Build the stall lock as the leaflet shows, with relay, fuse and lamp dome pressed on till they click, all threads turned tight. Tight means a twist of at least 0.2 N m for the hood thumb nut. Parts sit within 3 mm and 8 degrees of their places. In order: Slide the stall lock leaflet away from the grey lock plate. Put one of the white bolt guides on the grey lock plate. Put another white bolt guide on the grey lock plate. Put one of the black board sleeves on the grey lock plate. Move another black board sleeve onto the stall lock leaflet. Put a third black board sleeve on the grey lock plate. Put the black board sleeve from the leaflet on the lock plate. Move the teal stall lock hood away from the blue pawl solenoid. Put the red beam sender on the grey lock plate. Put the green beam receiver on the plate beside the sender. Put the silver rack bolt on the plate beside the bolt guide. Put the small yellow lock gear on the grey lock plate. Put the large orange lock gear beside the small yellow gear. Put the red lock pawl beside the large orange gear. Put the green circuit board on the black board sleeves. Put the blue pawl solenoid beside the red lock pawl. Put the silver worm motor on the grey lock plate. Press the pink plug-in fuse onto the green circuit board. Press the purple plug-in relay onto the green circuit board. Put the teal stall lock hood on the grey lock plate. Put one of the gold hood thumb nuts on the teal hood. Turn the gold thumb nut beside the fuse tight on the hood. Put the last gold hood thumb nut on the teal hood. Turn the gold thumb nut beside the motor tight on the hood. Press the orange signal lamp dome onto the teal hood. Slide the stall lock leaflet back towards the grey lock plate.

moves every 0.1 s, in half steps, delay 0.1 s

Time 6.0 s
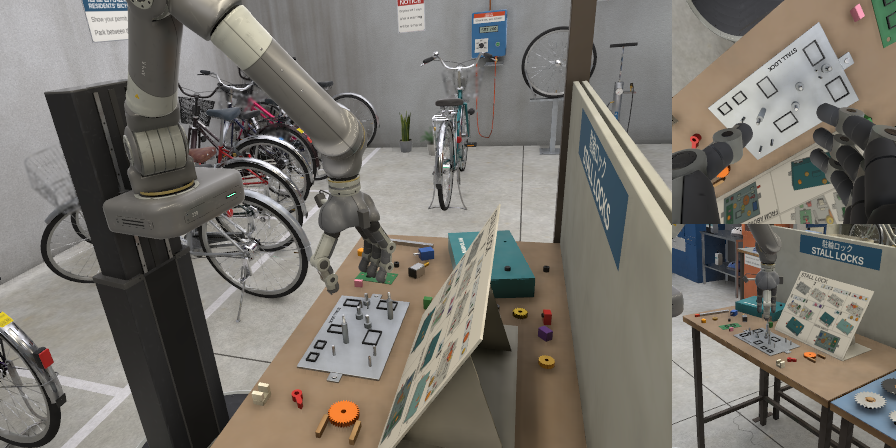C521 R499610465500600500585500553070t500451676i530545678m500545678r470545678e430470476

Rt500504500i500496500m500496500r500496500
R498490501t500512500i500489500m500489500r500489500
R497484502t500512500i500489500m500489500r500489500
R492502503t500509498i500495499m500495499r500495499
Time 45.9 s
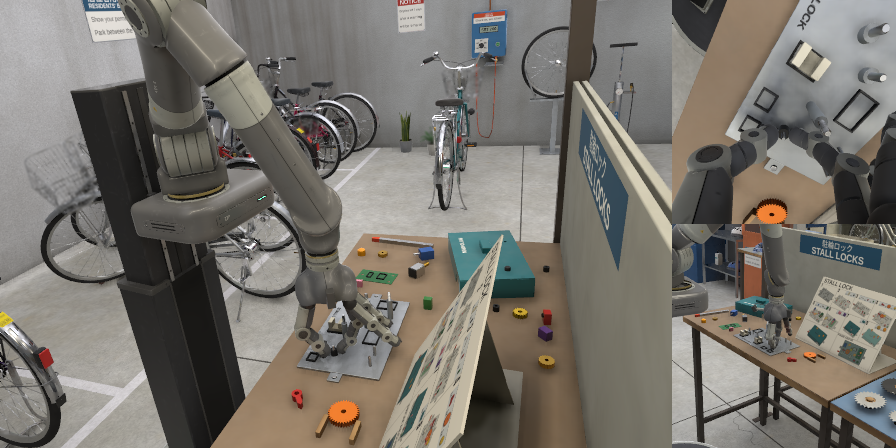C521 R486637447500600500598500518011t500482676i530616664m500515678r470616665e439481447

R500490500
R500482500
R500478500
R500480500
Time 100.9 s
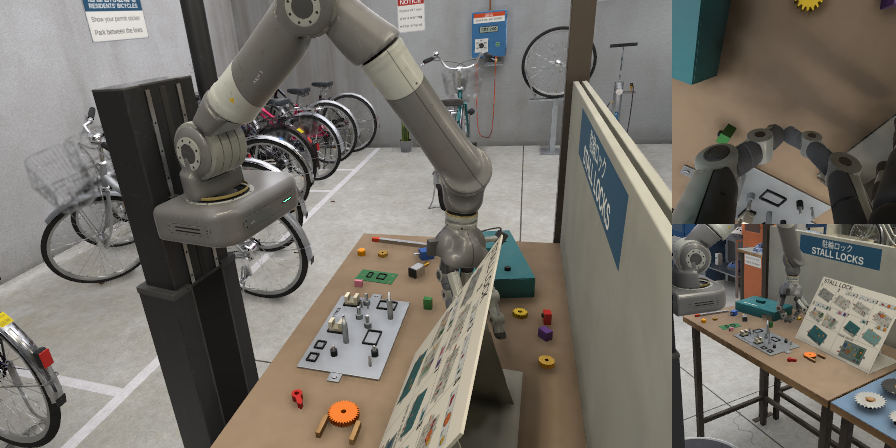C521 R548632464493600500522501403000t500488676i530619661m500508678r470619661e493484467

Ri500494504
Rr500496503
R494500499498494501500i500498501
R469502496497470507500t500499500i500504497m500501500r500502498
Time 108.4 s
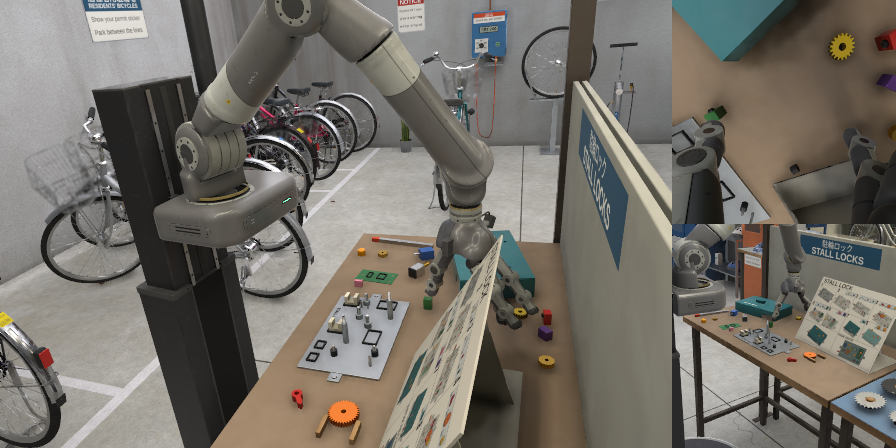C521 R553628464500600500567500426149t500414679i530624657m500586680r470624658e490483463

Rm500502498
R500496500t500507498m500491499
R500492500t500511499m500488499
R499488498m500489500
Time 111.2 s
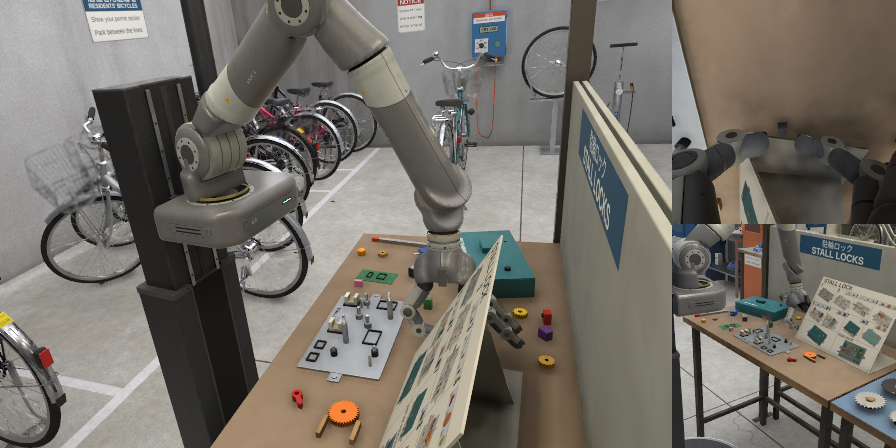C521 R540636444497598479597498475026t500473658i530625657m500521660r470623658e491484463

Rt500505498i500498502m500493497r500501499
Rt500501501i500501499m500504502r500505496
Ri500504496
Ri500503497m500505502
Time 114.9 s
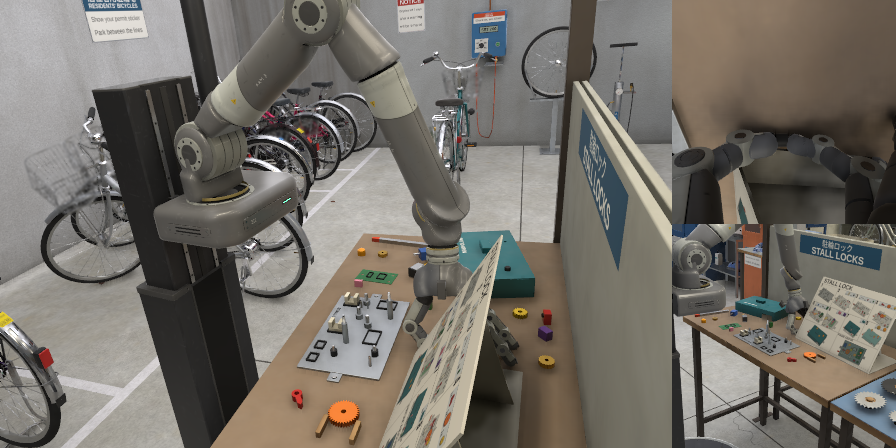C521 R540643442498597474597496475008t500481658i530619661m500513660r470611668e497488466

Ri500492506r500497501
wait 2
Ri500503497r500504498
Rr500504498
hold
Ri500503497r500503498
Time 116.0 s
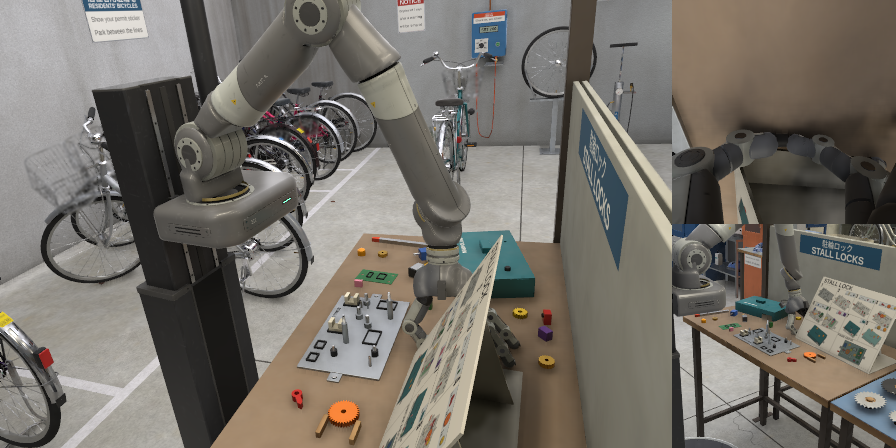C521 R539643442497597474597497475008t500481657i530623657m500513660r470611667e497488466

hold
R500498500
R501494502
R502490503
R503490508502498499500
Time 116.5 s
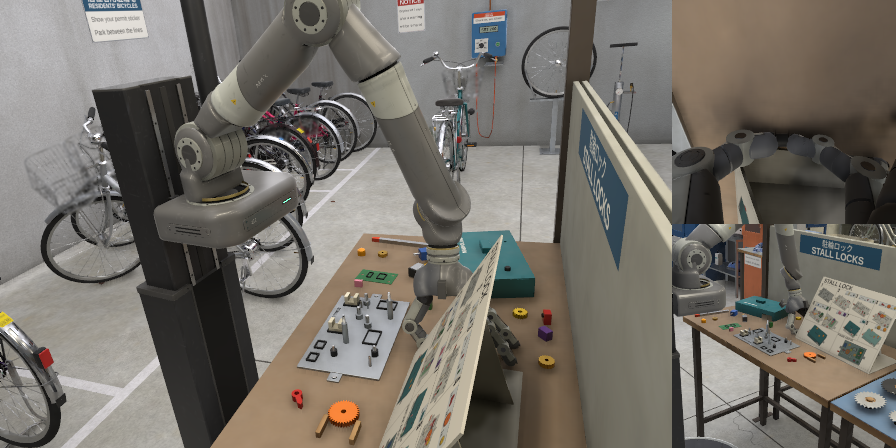C521 R539643443496597474597497475008t500481657i530622658m500513660r470613666e497488466

R503492519508488497500
R504494528515476497500
R506498534525460498500
R509500540532448498500
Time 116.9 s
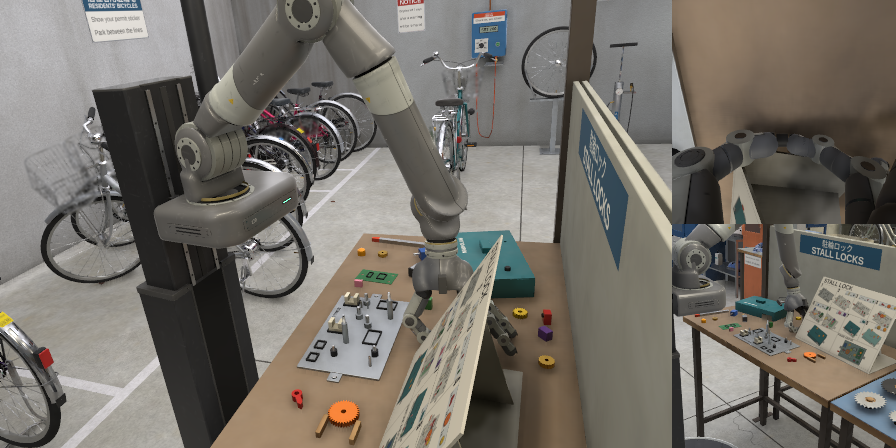C521 R540641447500598480599497484008t500481657i530622658m500513660r470613666e493486464

R509500540528442499500
R509502537519442500500
R509504532510452501500
R505506523504464500500e494518476
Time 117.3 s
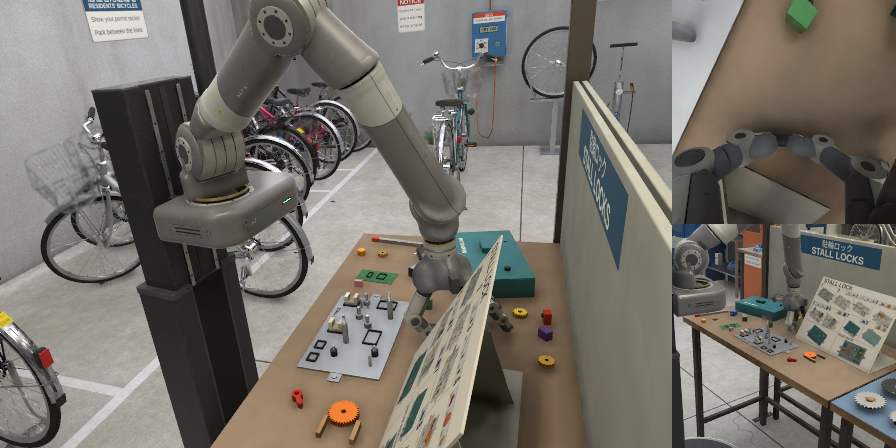C521 R542641456504600499597496525008t500481657i530622658m500513660r470613666e485490449

R503508512502478499500e499512484
R500508504502490499500e502510492
R501506502502496499500
hold
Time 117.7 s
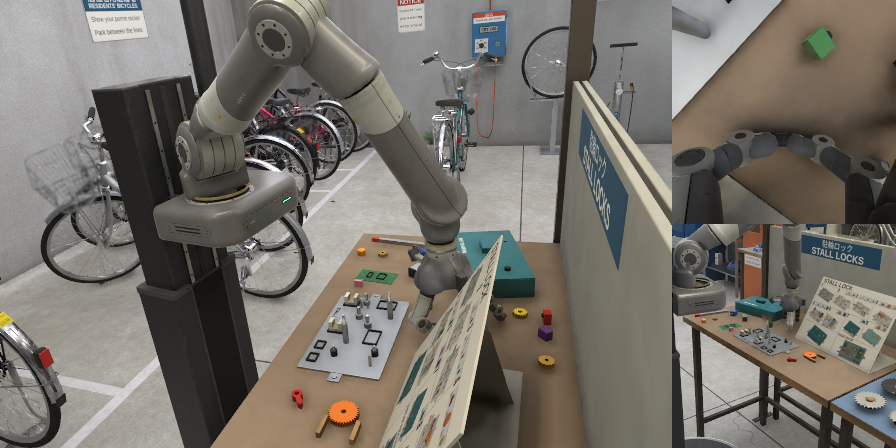C521 R543642459504600502590495543008t500481657i530622658m500513660r470613666e485492446

R500502500
hold
hold
hold
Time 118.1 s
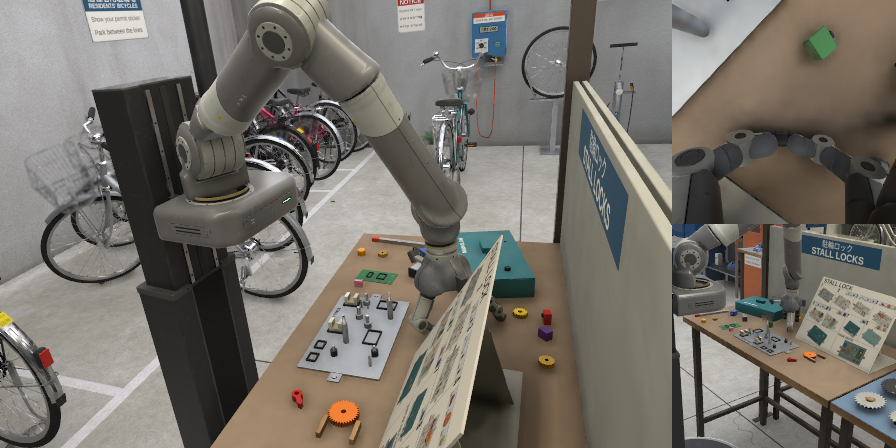C521 R543643459504600502590495544008t500481657i530622658m500513660r470613666e485493445

Rm500497499r500503498
Rt500501500m500499500r500501499
Rt500499500m500501500r500499500
Rt500498500m500502500
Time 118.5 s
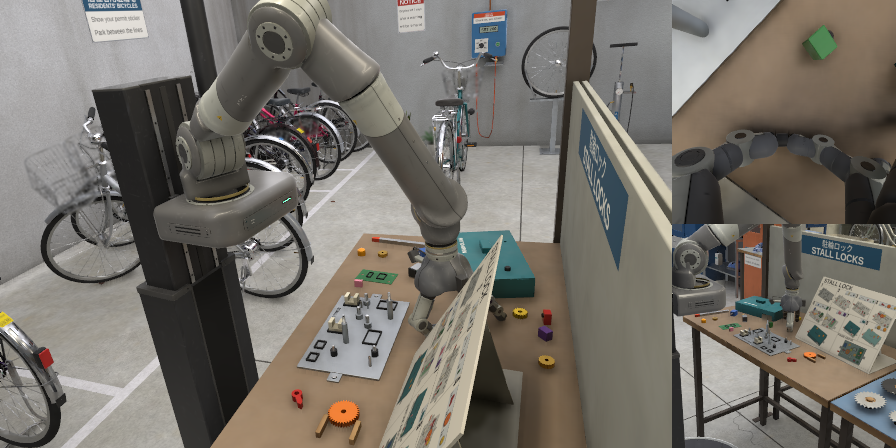C521 R543643459504600502590495544009t500481658i530622658m500513661r470615665e485493445

Rt500496500m500503500r500499501
Rt500495500m500504500
Ri500501499m500506499r500506496
Rt500499500i500502499r500508494
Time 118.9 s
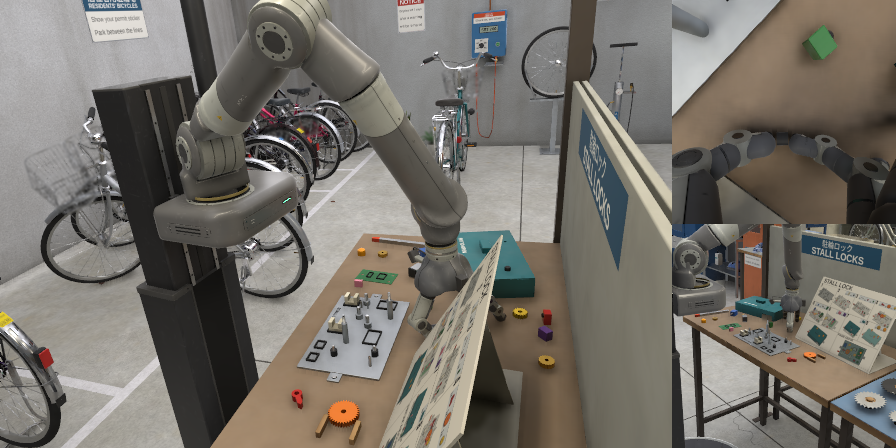C521 R543643459504600502590495544015t500478658i530622658m500516661r470613666e485493445

R500498500r500509493
Rr500507495
hold
Rr500502498
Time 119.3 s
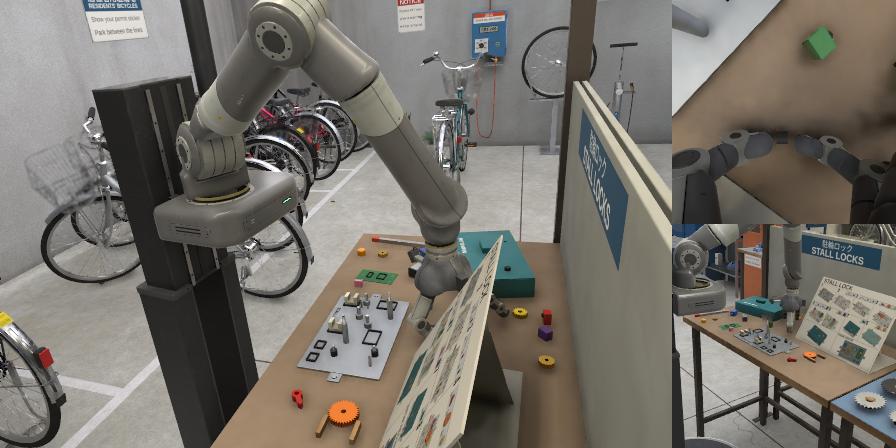C521 R543643459504600502590495544021t500477658i530624657m500521660r470623659e485493445

R500498500
R500492500r500503497
R500484500
R500478500498504501500
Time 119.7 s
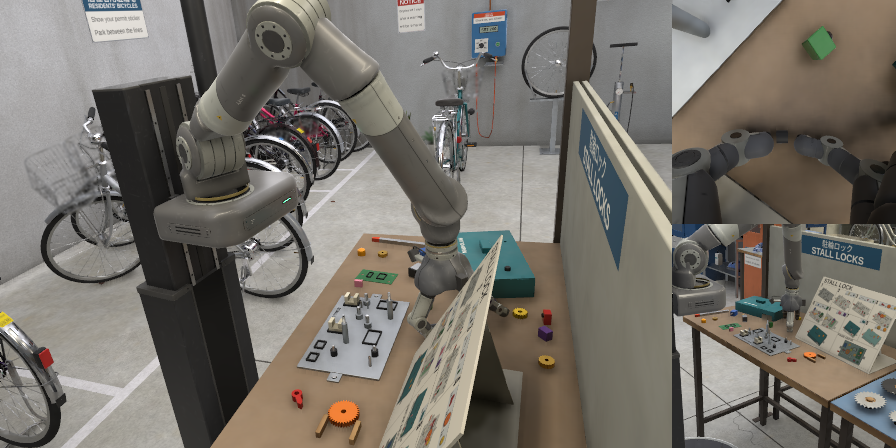C521 R543642459504600502590495544021t500477658i530624657m500521660r470621660e484492445

R500476500498512501500
R498476501501536502500
R498476501501564502500
R498480501499586503500
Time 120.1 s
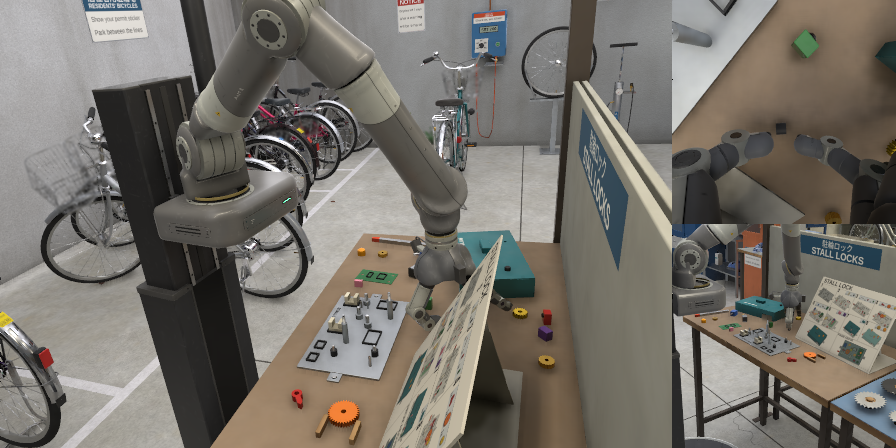C521 R543637459504600501595496531021t500477658i530624657m500521660r470622659e483488448

R501484502500600504500
R501490502500606504500
R500494500501604502500e513488532
R500498500501600502500
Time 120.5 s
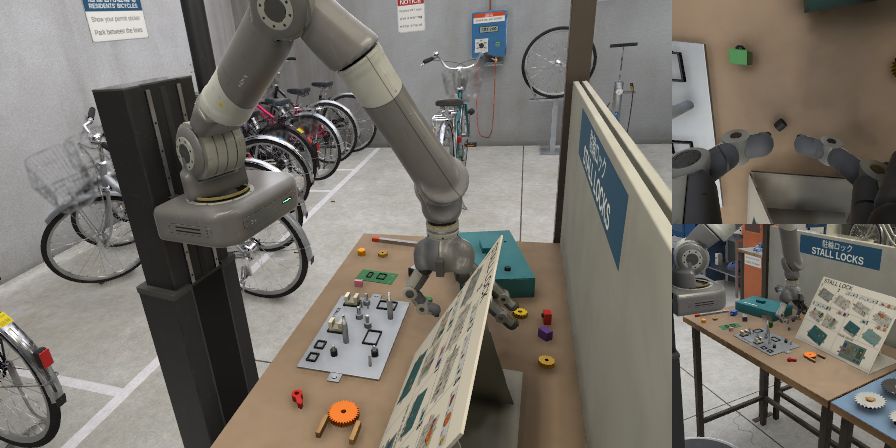C521 R543634459502600499591498460021t500477658i530624657m500521660r470622659e486483457

R499500498501590502500
R500500500501566502500
R500500500501542502500
R500500500500520500500
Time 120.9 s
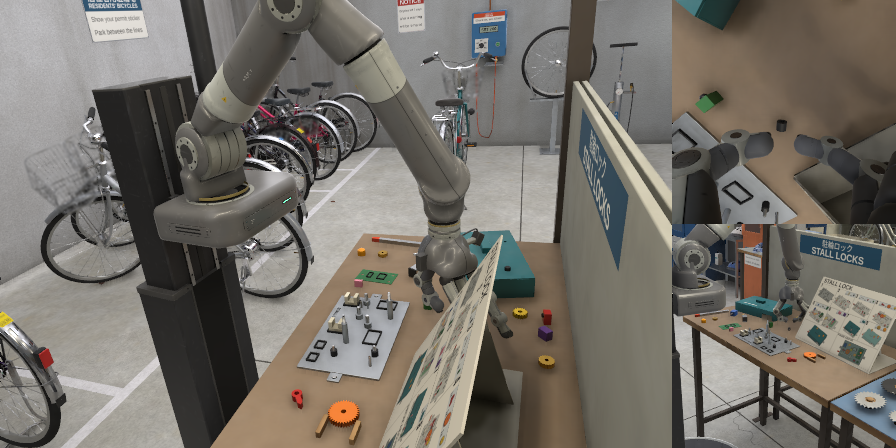C521 R543633459500600500547500412021t500477658i530624657m500521660r470622659e488482463

hold
hold
hold
Rt500513507m500491503
Rt500511509
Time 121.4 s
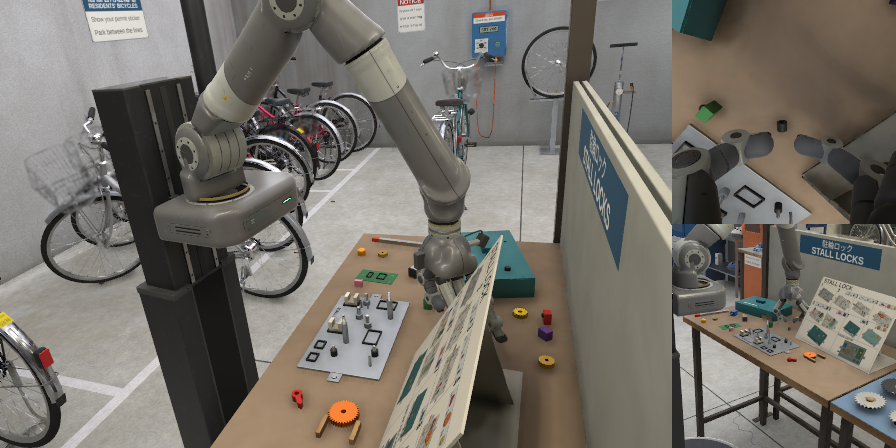C521 R543633459500600500539500408021t500477658i530624657m500521660r470622659e489482464

Rt500513507m500491502
Rt500513503m500491502
Rm500491502
Rt500506501m500491501
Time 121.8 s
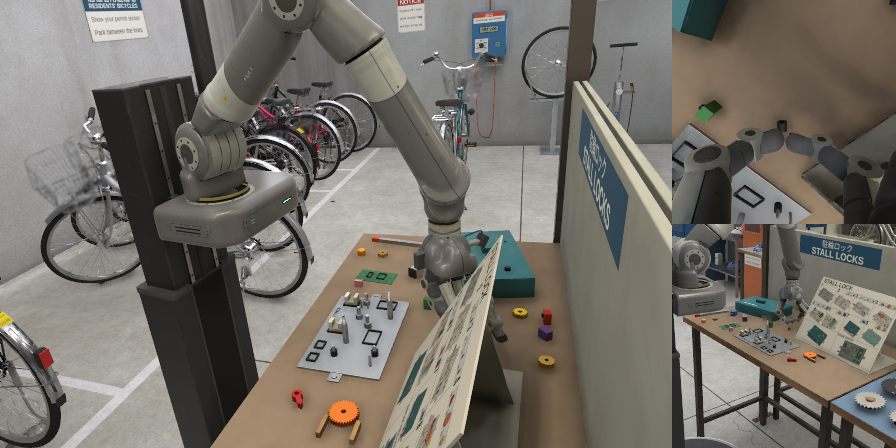C521 R543633459500600500539500408000t500490666i530624657m500511663r470622659e489482464

Rt500504501m500491502
Rt500503500m500491501
Rt500504500m500492502
Rt500504499m500495502
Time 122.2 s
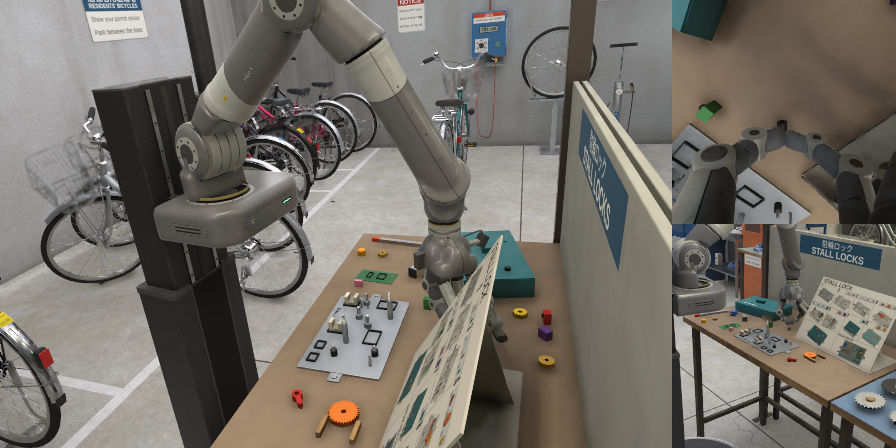C521 R543633459500600500539500408000t500490671i530624657m500509670r470622659e489482464

Rt500502501m500497503
Rt500500502m500499503
Rt500494503m500506505
hold
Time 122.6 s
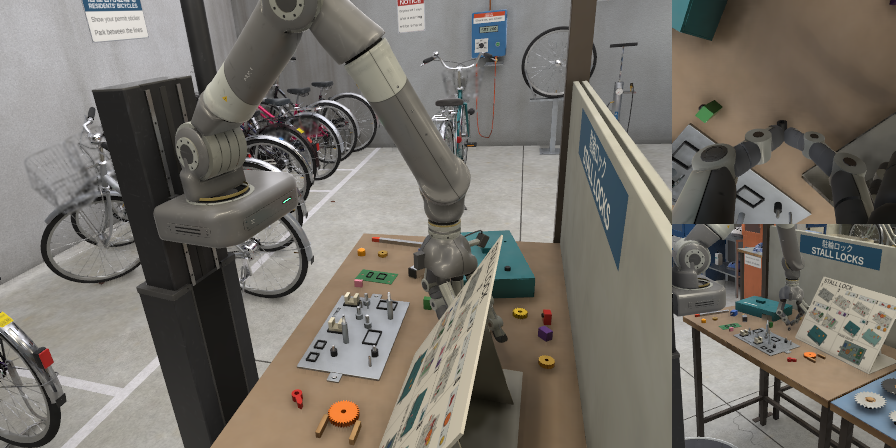C521 R543633459500600500539500408000t500488674i530624657m500509675r470622659e489482464

hold
hold
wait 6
R499506503500490500500
R498512504500482500500
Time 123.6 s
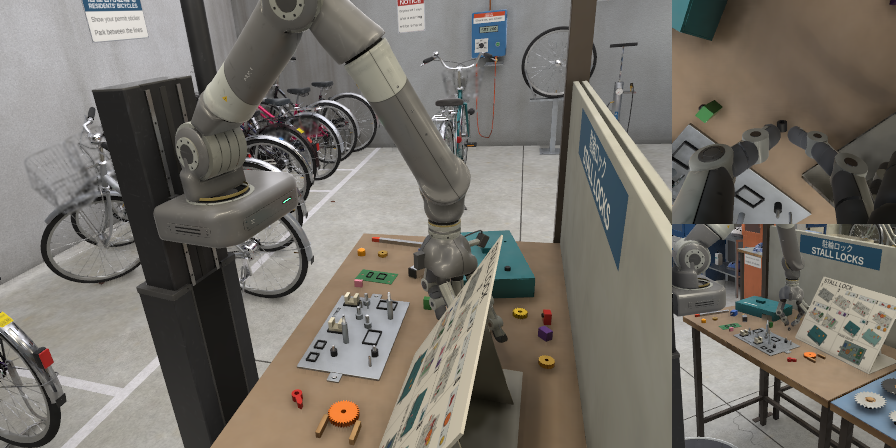C521 R543633459500600500539500408008t500484676i530624657m500515678r470622659e489482464

R498516504500488500500
R498518501
R500512500
hold
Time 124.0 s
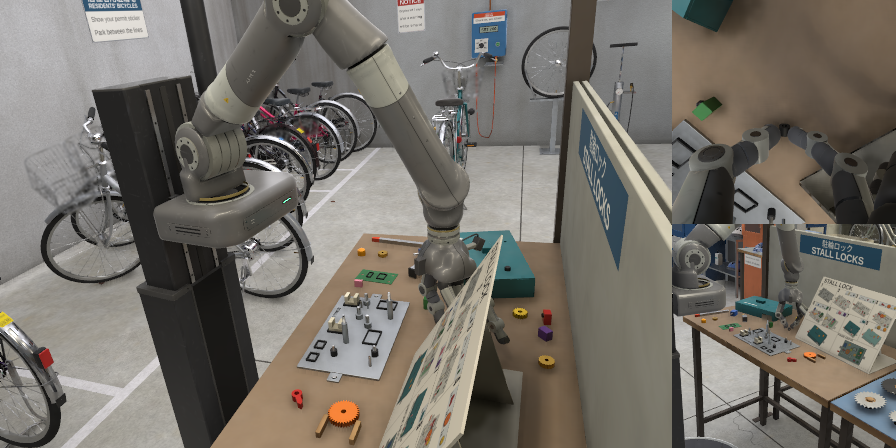C521 R542637460500600500547500412008t500484676i530624657m500515678r470622659e490484463

hold
hold
R502502499
R502506499
hold
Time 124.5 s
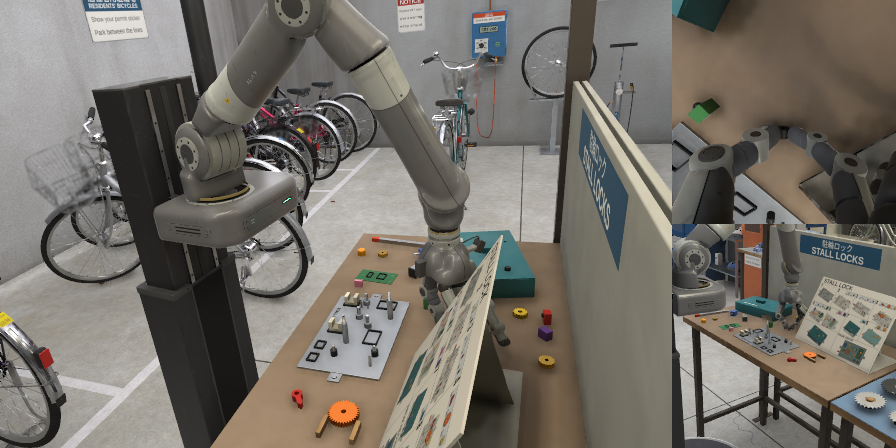C521 R543638460500600500547500412008t500484676i530624657m500515678r470622659e491484463

R500502500
R500502500m500500499
Rt500499500
R501500502
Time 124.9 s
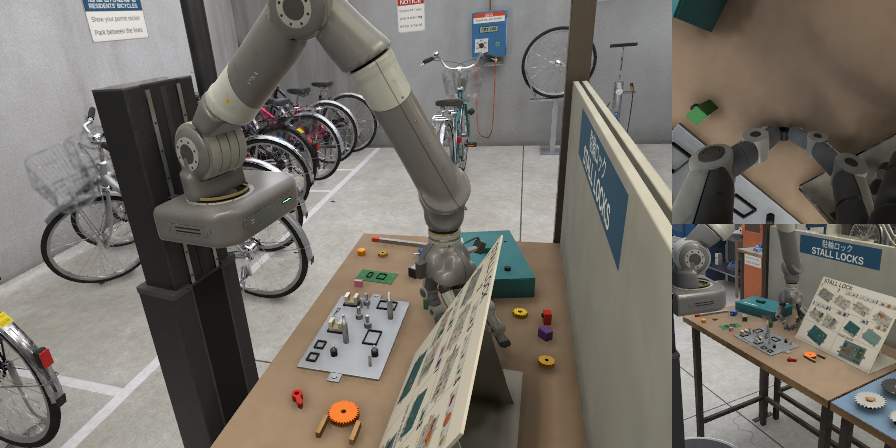C521 R543638460500600500547500412008t500484676i530624657m500515678r470622659e491485463

R502500503m500499500
R504500502
R507500503
R508498505t500501500
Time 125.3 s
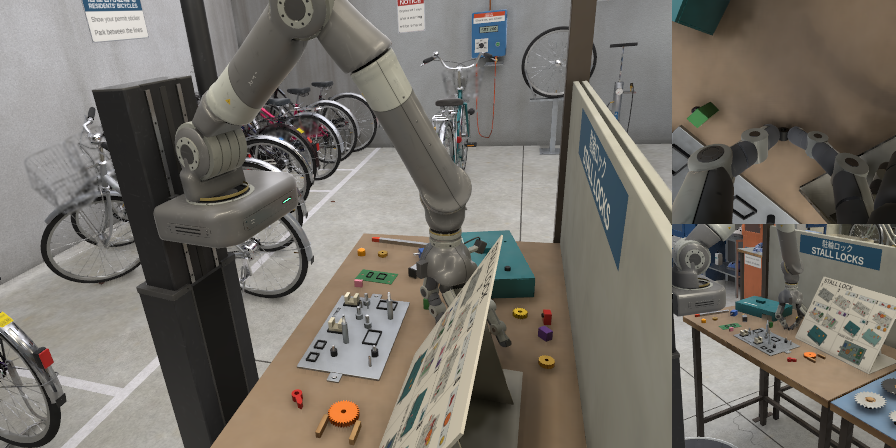C521 R544638461500600500547500412009t500483676i530624657m500514678r470622659e492485463

R508498505
R507500503t500502500
R507502503t500501500
R507500503
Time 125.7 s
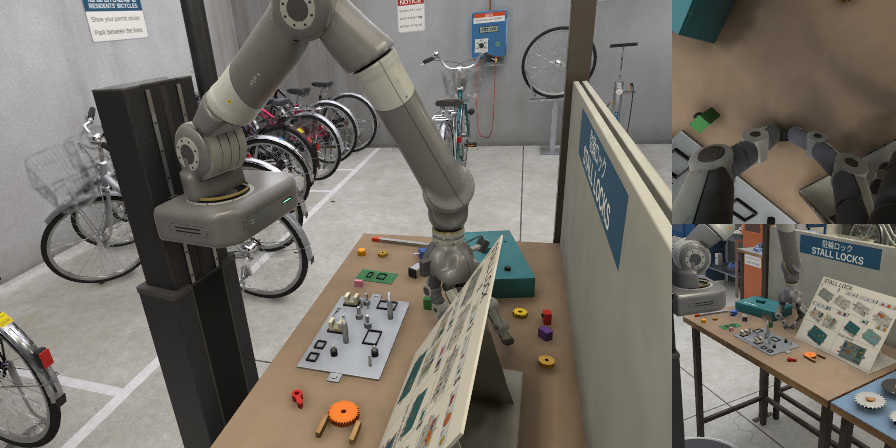C521 R545638461500600500547500412008t500483676i530624657m500515678r470622659e492485463

R506500501
hold
Rm500500501
hold
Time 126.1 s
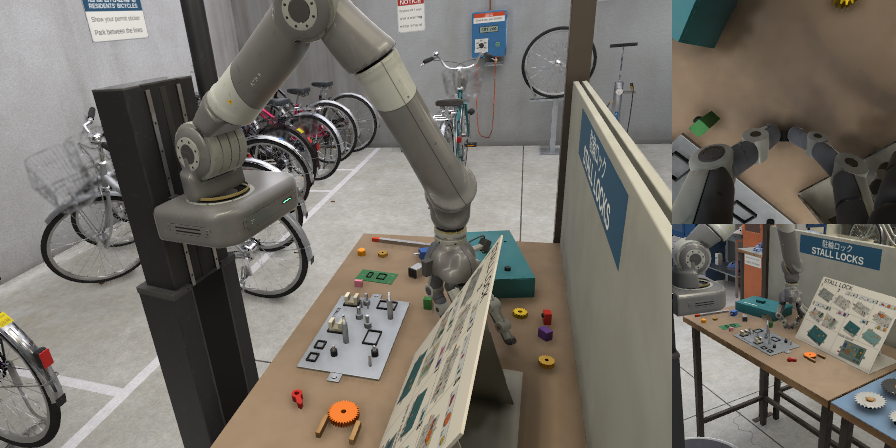C521 R546638462500600500547500412008t500483676i530624657m500515678r470623659e493486464

hold
R501500502m500499500
R504500502t500499500m500499499
R505500504m500498498
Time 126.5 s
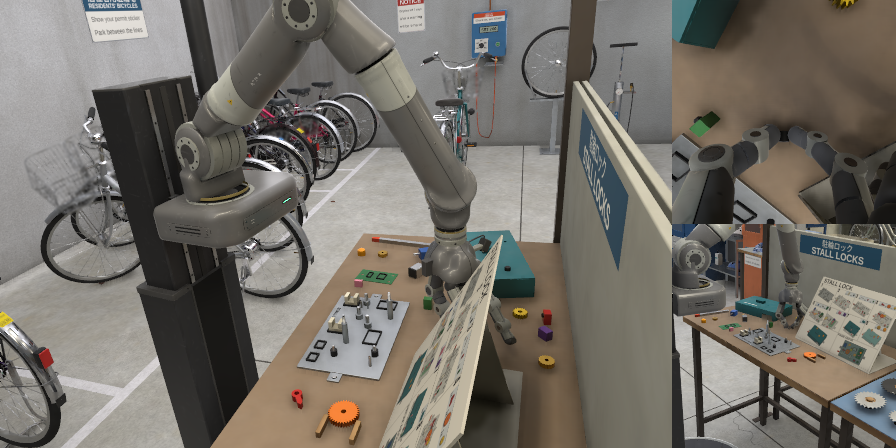C521 R546638462500600500547500412009t500483676i530624657m500515679r470623659e493486464

R507502503m500499498
R507500503m500500499
R507500503t500501500m500501501
R508500505
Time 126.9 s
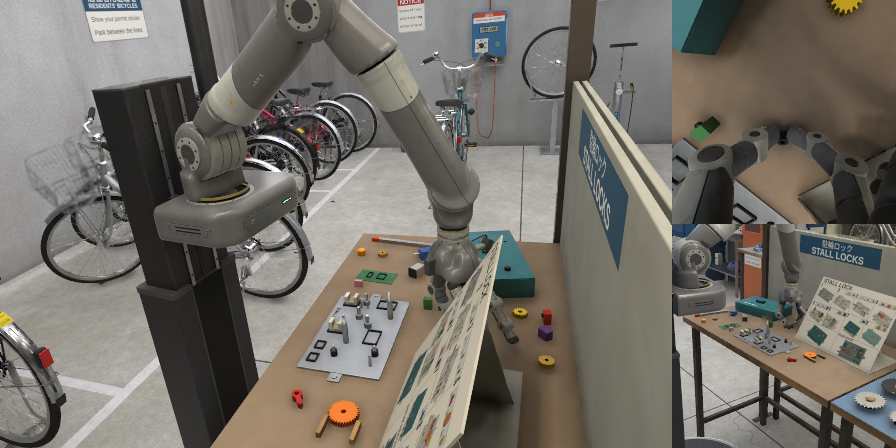C521 R548638463500600500547500412008t500483676i530624657m500514677r470623659e494486464

hold
R503500501
hold
hold
hold
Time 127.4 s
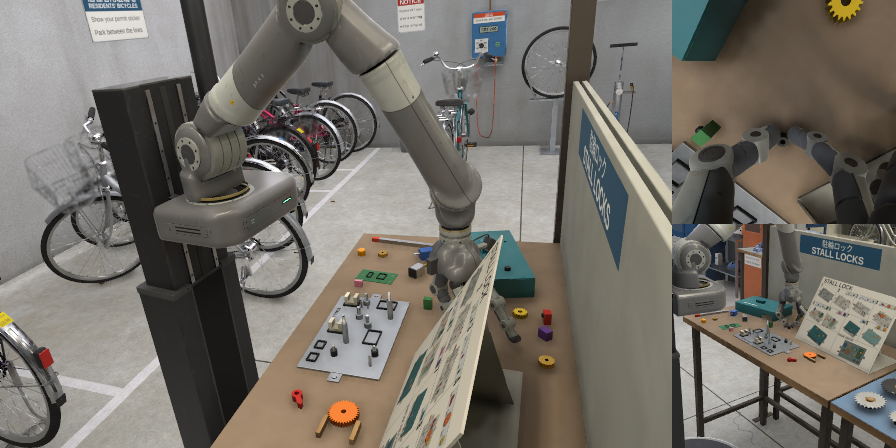C521 R549638463500600500547500412008t500483676i530624657m500514678r470623659e494486464

R500496500t500479495m500524489r500502498
R500494500t500480488m500520482
R500490500t500482482
R500488500500498500500t500492486m500502491
R496488498500492500500t500500491m500493497
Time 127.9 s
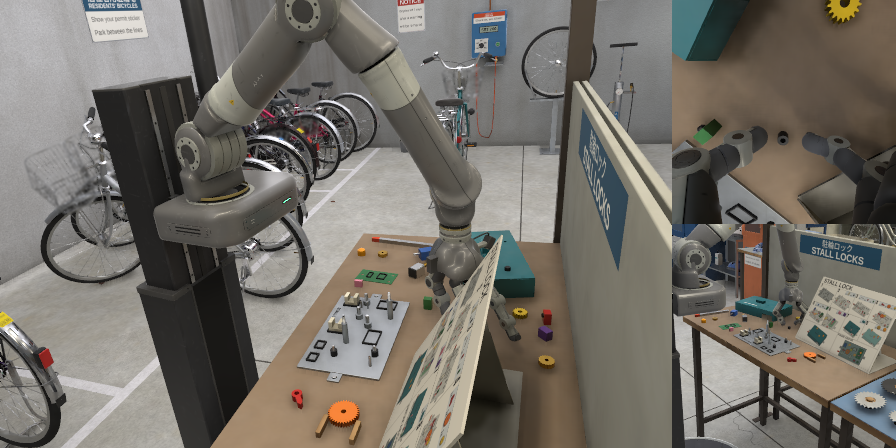C521 R549637463500600500547500412041t500468667i530624657m500531663r470622660e494486465

R493492497499484498500m500494499
R491498497496476498500t500502499m500495500
R490504495496472498500t500504502m500495500e493498493
R491508497496476498500t500507501e495500492
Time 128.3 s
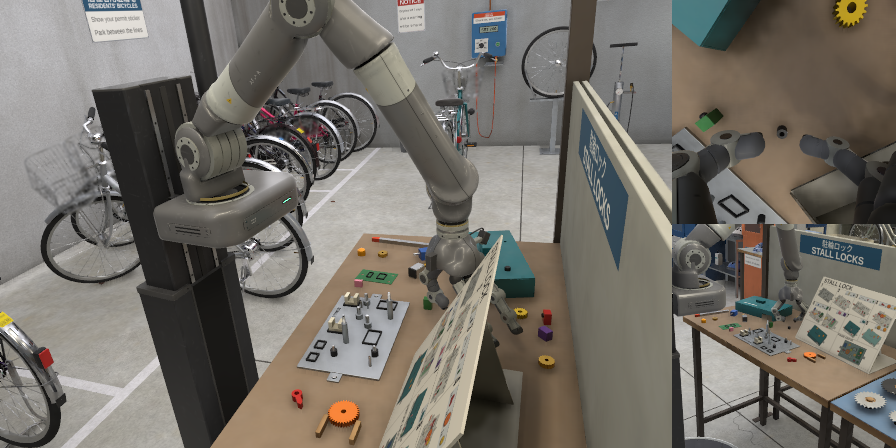C521 R547635462501600498557498418035t500468656i530624657m500526660r470622660e492484465

R492508495498484497500t500505501e498500497
Rt500504500
Rt500498500
Rt500503498i500498502m500492497r500501499
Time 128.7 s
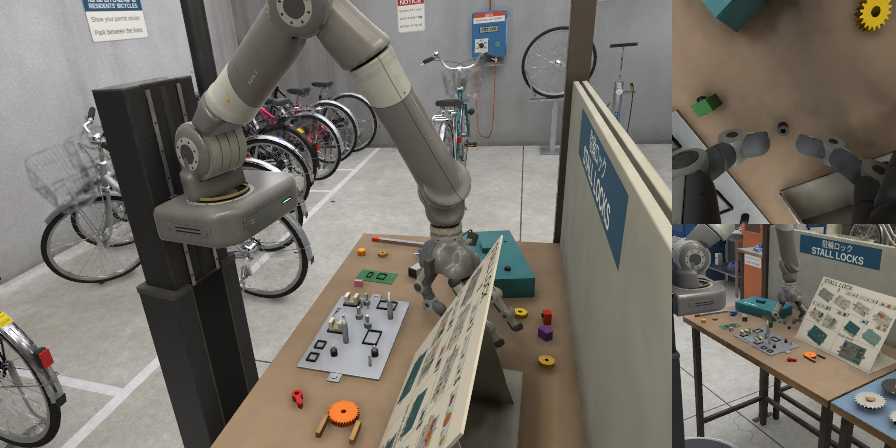C521 R546637462503600497567496426026t500473658i530624657m500522660r470622660e491484463

Rt500502500i500500499m500499500r500503497
R500502500t500505498i500498502m500494497r500502498
R502510499499500503500t500501500i500501499m500504501r500505496
R502518499i500504496
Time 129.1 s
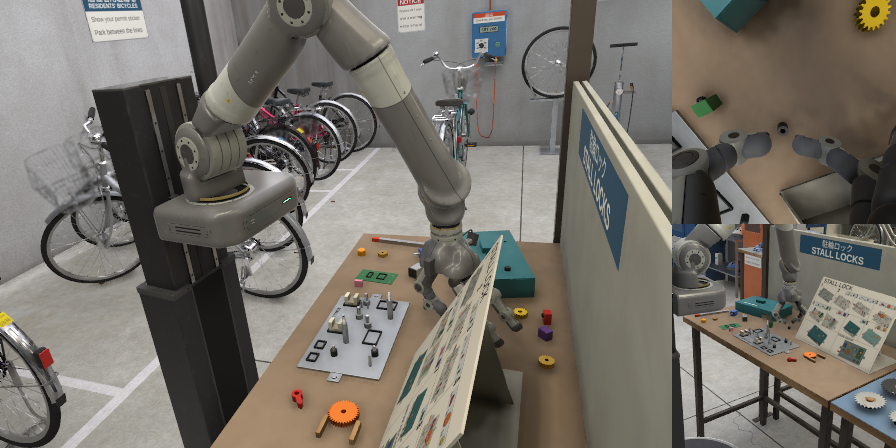C521 R546637462503600497567495426020t500475657i530622660m500519659r470621661e491484463

R502524499t500499501i500503497m500504502
R500522500i500503497r500501499
R500520500i500504496
R500516500
